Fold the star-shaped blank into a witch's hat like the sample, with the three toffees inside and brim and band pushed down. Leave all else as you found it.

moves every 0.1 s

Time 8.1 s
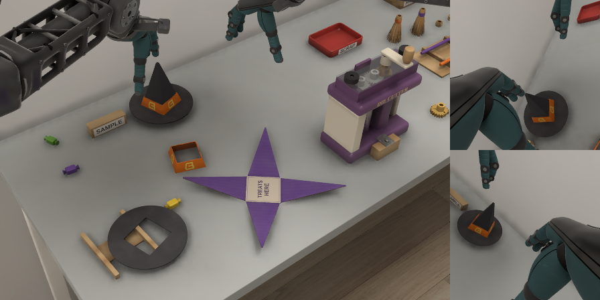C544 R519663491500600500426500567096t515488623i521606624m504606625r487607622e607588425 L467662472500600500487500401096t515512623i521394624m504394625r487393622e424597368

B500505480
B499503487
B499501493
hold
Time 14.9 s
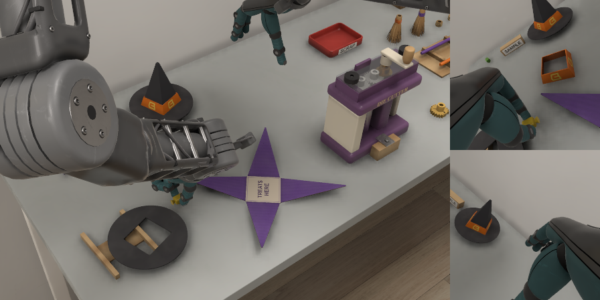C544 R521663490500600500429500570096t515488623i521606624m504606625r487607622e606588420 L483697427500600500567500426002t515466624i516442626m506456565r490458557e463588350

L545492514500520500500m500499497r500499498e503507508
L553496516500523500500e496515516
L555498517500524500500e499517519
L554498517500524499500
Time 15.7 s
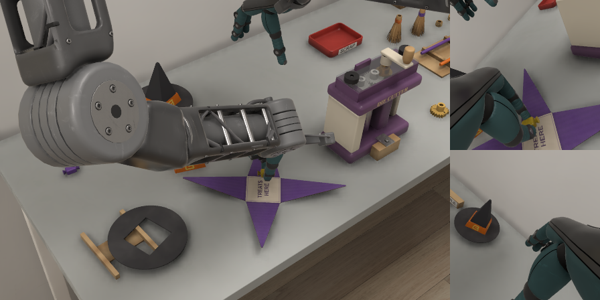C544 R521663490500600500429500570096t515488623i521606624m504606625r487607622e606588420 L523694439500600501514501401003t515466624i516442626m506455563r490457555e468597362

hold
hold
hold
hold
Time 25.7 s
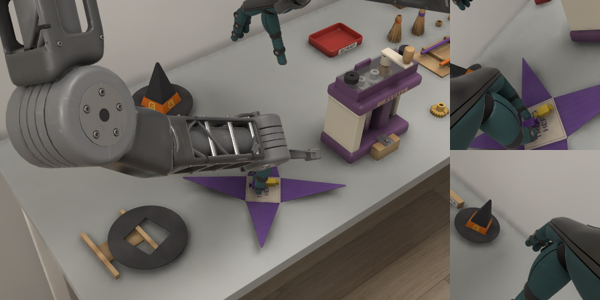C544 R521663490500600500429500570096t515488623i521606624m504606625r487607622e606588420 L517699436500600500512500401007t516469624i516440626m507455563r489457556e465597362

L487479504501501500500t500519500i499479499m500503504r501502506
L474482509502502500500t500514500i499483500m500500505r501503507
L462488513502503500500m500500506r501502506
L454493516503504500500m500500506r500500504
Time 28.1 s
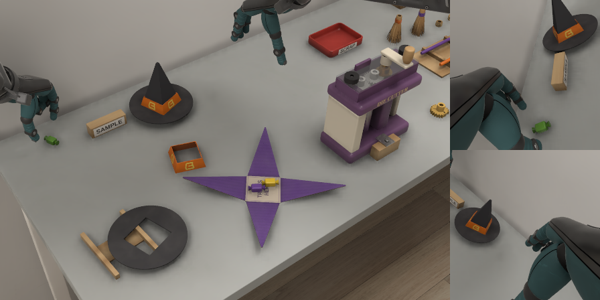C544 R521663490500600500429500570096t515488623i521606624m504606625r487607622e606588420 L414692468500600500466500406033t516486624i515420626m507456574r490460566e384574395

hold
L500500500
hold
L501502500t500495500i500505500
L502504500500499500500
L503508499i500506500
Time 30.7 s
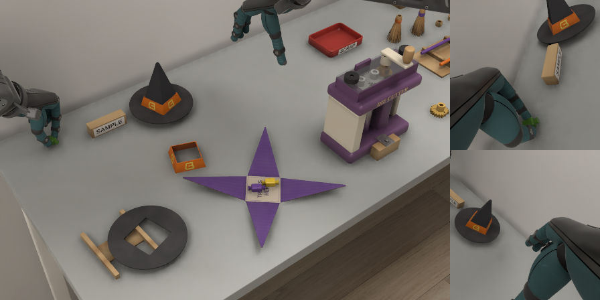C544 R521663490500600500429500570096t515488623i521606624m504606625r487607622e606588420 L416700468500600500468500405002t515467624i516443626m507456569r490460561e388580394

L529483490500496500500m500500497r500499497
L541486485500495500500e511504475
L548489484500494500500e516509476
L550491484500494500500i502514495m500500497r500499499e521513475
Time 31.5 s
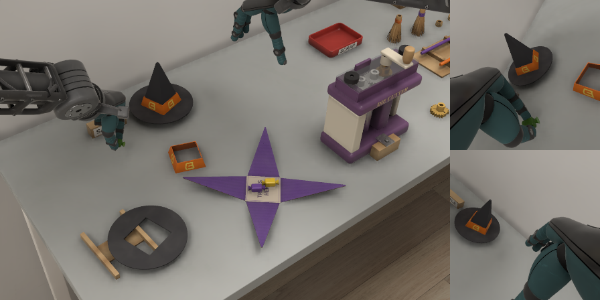C544 R521663490500600500429500570096t515488623i521606624m504606625r487607622e606588420 L454690455500600500483500401002t515467624i516443626m507455563r490458557e404588374

L553497482500494500500
L552499482500494500500
L553500483500494500500e540514486
L553501483500494500500e541512488
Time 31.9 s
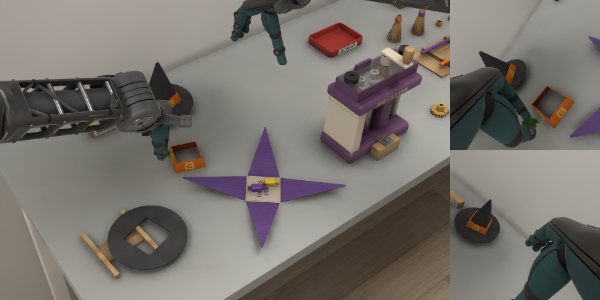C544 R521663490500600500429500570096t515488623i521606624m504606625r487607622e606588420 L477690447500600500493500400003t515467624i516443626m507455563r490457556e421594366

L552502483500494500500e543510489
L552503482500494500500e545508490
L552504482500494500500e545506493
L552505482500494500500e545505496
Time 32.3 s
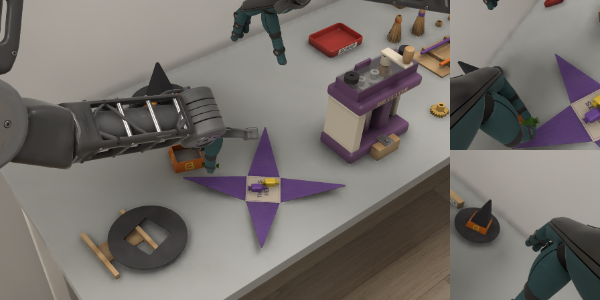C544 R521663490500600500429500570096t515488623i521606624m504606625r487607622e606588420 L499691439500600500502500400003t515467624i516443626m507455563r490457556e440598362

L551506483500494500500e543504499
L549506484500495500500
L541505487500496500500
L528504490500497500500
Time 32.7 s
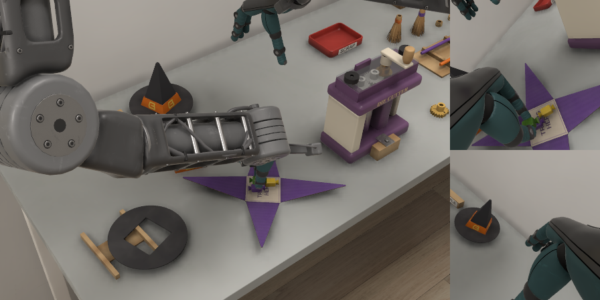C544 R521663490500600500429500570096t515488623i521606624m504606625r487607622e606589420 L519693433500600501510501400003t515467624i516443626m507455563r490457556e457599362

L516503494499498500500
hold
Lt502487496
L499500500
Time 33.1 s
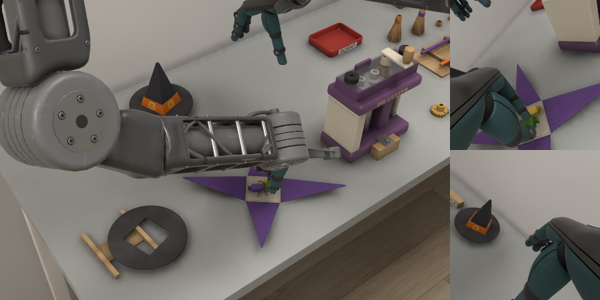C544 R521663490500600500429500570096t515488623i521606624m504606625r487607622e606589420 L523694431500600500511500401003t515467624i516443626m507455563r490457556e461599363

hold
L500502500
L499507500
L499511501
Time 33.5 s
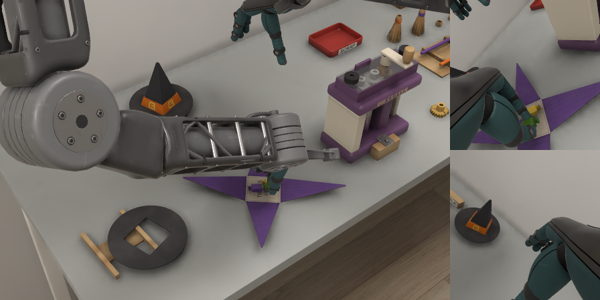C544 R521663490500600500429500570096t515488623i521606624m504606625r487607622e606589420 L523695431500600500511500401003t516467624i516443626m507455563r490457556e461599364

L500514501
L500513501
L500510500
L500506500
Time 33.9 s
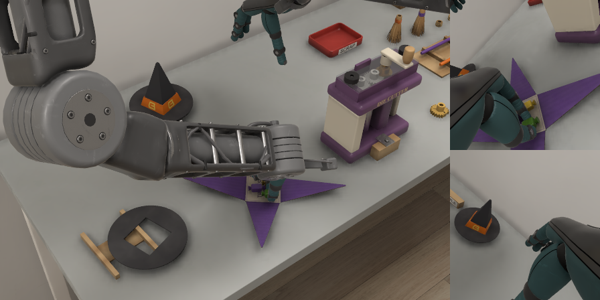C544 R521663490500600500429500570096t515488623i521606624m504606625r487607622e606589420 L523700431500600500511500401003t516467624i516443626m507455563r490457556e462601366

hold
L500501500
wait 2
Lt501493498i501507498
Lt500501500i500501500
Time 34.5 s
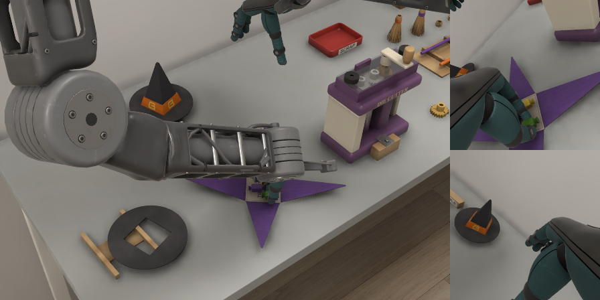C544 R521663490500600500429500570096t515488623i521606624m504606625r487607622e606589420 L523701431500600500511500401003t516467624i516443626m507455563r490457556e462601367

L500499500t500502500i500498500
L500494500t500504500i500496500
L500485500t500506500i499491500m500500502r500501502
L500478500t500506500i499492500m500502506r500501505
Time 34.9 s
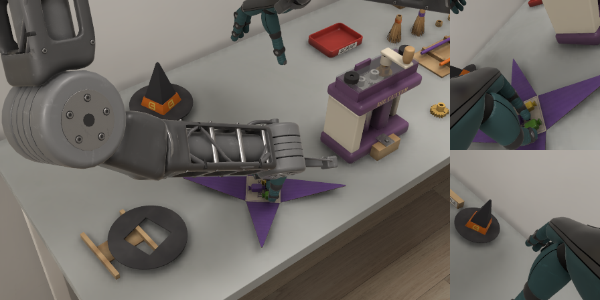C544 R521663490500600500429500570096t515488623i521606624m504606625r487607622e606589420 L523698431500600500511500401010t515471624i516438626m507455563r490458556e461600365

L500479500t500502500m500501504r500503506
L500483500t500499500i500499500m500501507r500502506
L500490500r500501505
Lm500500505
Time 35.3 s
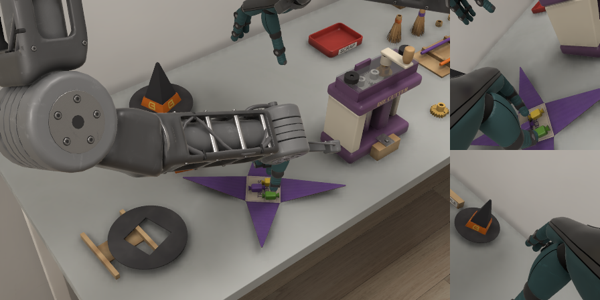C544 R521663490500600500429500570096t515488623i521606624m504606625r487607622e606589420 L523691431500600500511500401013t516473625i516433626m507457571r490460564e460598361

hold
Lm499500502r500500501
hold
Lt499504501i499494501m500500505r500500501
Lt499516502i500482502m499498520r500502513
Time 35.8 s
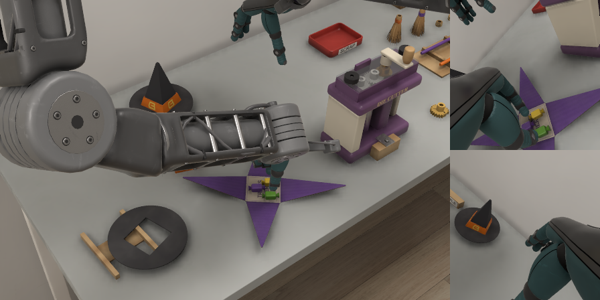C544 R521663490500600500429500570096t515488623i521606624m504606625r487607622e606589420 L523691431500600500511500401014t515474625i515432626m506457575r490460566e460598361

Lt499529501i502470500m498478542r498490539
Lt500532498i505470498m497445545r497454554
Lt501524496i504480496m499447528r496436540
Li504490498m500464508r499445515
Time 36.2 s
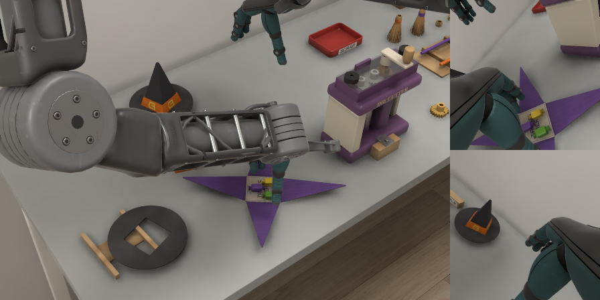C544 R521663490500600500429500570096t515488623i521606624m504606625r487607622e606589420 L523691431500600500511500401087t515507625i519398625m503411626r487422623e460598361

Li502496499m501482500
Lm500491500r501490498
hold
R500502500500497500500 L499498494
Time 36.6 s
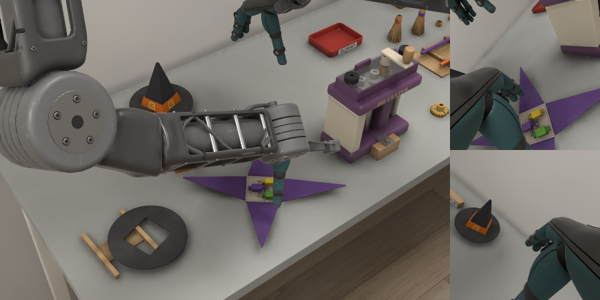C544 R521663490500600500429500570096t515488623i521606624m504606625r487607622e606589420 L523691431500600500511500401096t515512623i521394624m504394626r487394622e460598361

R500504500499492500500 L498496486500501500500
R499507500499484499500 L497494473499503500500
R499511500499476498500 L496491462499504500500
R499513500498471498500 L494493451499505500500
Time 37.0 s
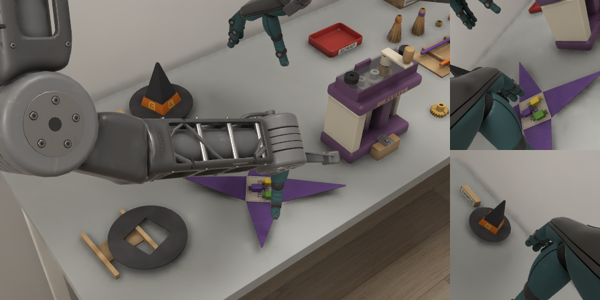C544 R520666490502600500415502553096t515488623i521606624m504606625r487607622e615590435 L522688421500600499508499400096t515512623i521394624m504394626r487393622e455594356

R499514500498468498500 L494496447499506500500
R499515501498468498500 L494502446498506500500
R499515501498468497500 L494506446498506500500
R500515501499468497500e496498557 L494511448499505500500
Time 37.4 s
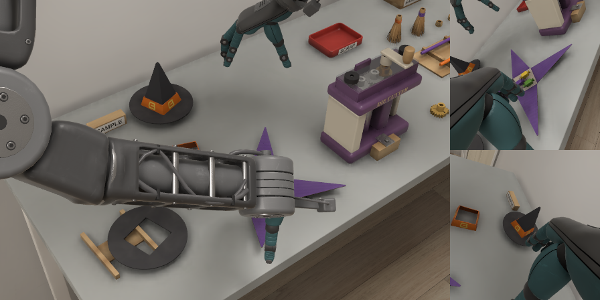C544 R520672491507600499401507509096t515488623i521606624m504606625r487607622e621590466 L519688398500600497499497400096t515512623i521394624m504394626r487393622e447588349

R500515501500467498500e490500546 L494514451499505500500
R500514501500467498500 L495513461498504500500
R500514501500468498500 L497510474498503500500
R501514501500468499500 L498506487
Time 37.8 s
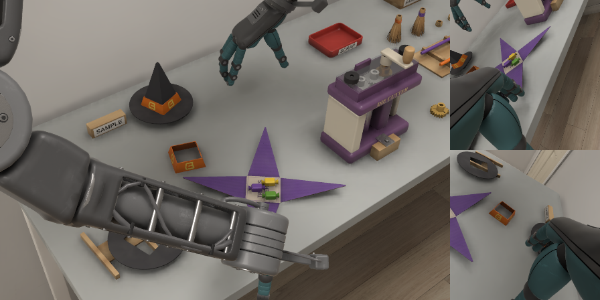C544 R521678491510600503406510468096t515488623i521606624m504606625r487607622e616591483 L517693382500600495493495400096t515512623i521394624m504394626r487393622e445587349

R502515500500467499500
R502515500500467500500
R503515500500468501500 L500500500
R505515500500468501500
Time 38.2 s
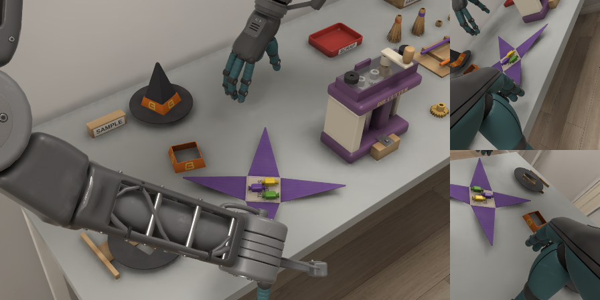C544 R522685492507599507436510424096t515488623i521606624m504606625r487607622e608593492 L517694380500600495493495400096t515512623i521394624m504394626r487393622e445587349

R506515500499467501500
R506515500498468501500
R507514500498471501500
R506512500498477501500
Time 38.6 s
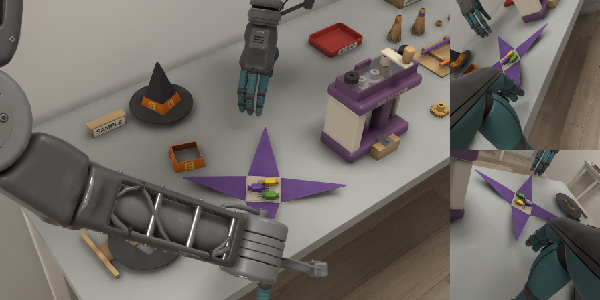C544 R524691492503600507472508404096t515488623i521606624m504606625r487607622e599596497 L517694380500600495493495400096t515512623i521394624m504394626r487393622e445587349

R504508500498483501500
R502504499499490501500
hold
hold
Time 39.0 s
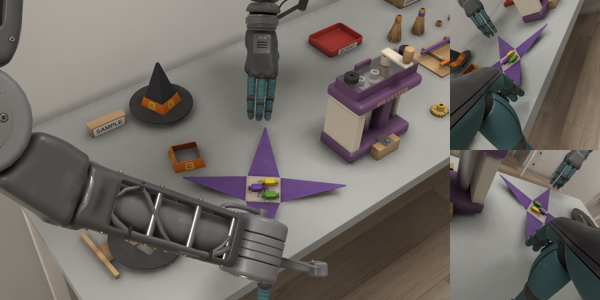C544 R525693492500600505493505400096t515488623i521606624m504606625r487607622e596597498 L517694380500600494493494400096t515512623i521394624m504394626r487393622e445587349

hold
hold
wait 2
R501505500 L500505501
R503511499 L501510502
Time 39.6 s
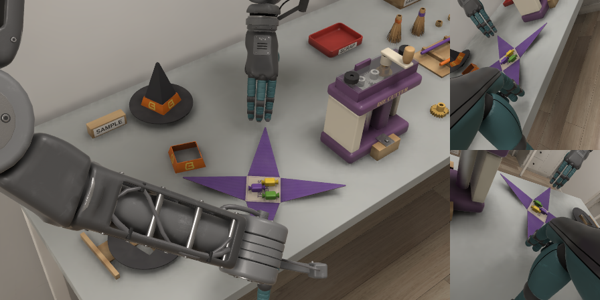C544 R526695492500600505493505400096t515488623i521606624m504606625r487607622e596597498 L517696380499600494493494400096t515512623i521394624m504394626r487393622e445587349

R503516497500501499500 L502514505
R503517495 L502514508
R502512492 L501510511
R501505489 L502504512
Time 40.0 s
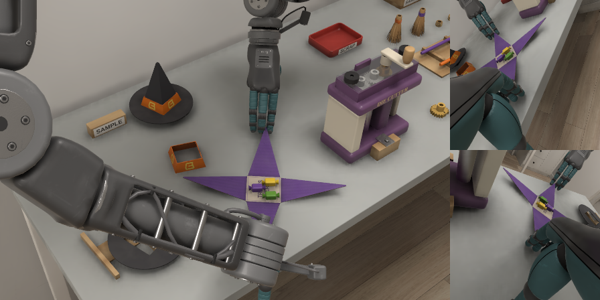C544 R527700489501600505492505400096t515488623i521606624m504606625r487607622e594599496 L518700383500600495493495400096t515512623i521394624m504394626r487393622e448590352

R499501489 L501501510
R499499492 L500500508
R499494494 L500494506
R500489495499500500500 L501488505501500500500
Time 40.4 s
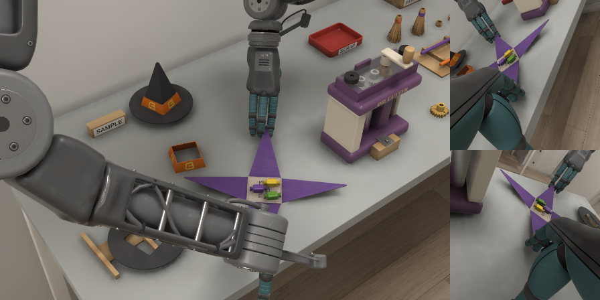C544 R526699486501600505492506400096t515488623i522605624m503606625r487607622e595599495 L518699387500600495493495400096t515512623i522395624m503394626r487393622e448591352

R500486494498500501500 L500485504502500500500
R500485494498500500500 L500484506502500500500
R500483492498500500500 L501483508502500500500i499499499m501499499
R499483490497500500500i499501500m501501500 L501483510503500500500m502499499e492497498
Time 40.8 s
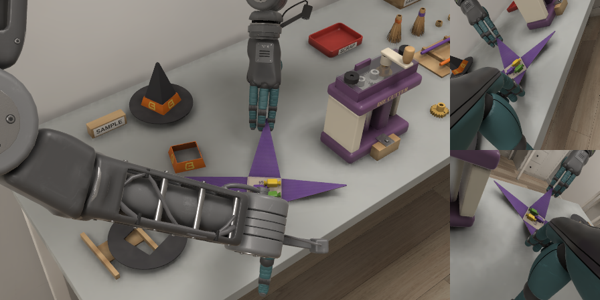C544 R526692482500600502492502400096t515488623i522606624m503606625r487607622e598597496 L518692390500600498493498400096t515512623i522395624m503394625r487393622e446588350

R500483488m502501500 L501483512i498499499
R499484486498500500500i498501500 L501484514502500500500m502499500
R499485484497500500500 L501485515503500499500i498500500
R499487483496500500500 L501487517504500499500
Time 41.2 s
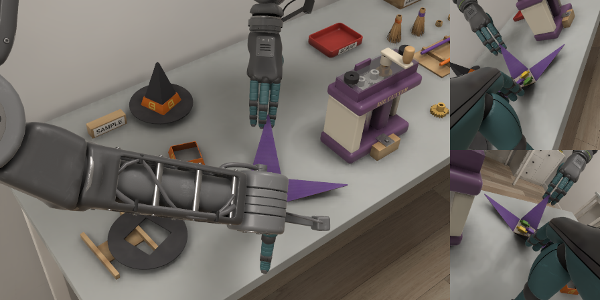C544 R526685476500600498492498400096t515488623i521606624m504607625r487607622e601596495 L519685396501600502493502400096t515512623i521394624m504393625r488393622e443587349

R498490482494500501500 L501489519506500500500
R499493481492500501500 L501492520508500500500i499501500
R498495480491500501500 L502495520508500499500i499502500
R498497481492500501500i501500500m499499500 L502497520508500499500i501501500m499500500
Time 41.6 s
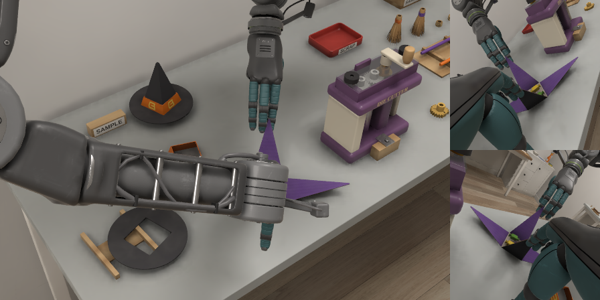C544 R525683467499599487492487401096t515488623i520606624m505607625r487607622e602597494 L519682405501599512493512401096t515512623i520396624m505393625r488393622e443588350

R499499481492500500500 L502499519508500499500i501499500m499501500
R499501482492500500500 L501500518508500500500
R498502484492500501500 L500502517508500500500
R499502485493500501500 L501503516507500499500i500499500
